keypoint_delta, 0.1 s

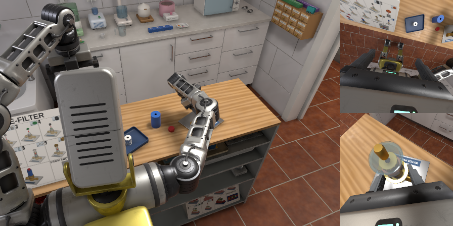R 167 853 923, 65 73 -21, -30 0 -96, 57. L -273 467 616, 0 100 0, 94 0 35, 110. Base. Camera 931, 1 68 73, 100 -1 0

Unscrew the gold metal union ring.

R497499483490500532523500537 L500500500 B500500500
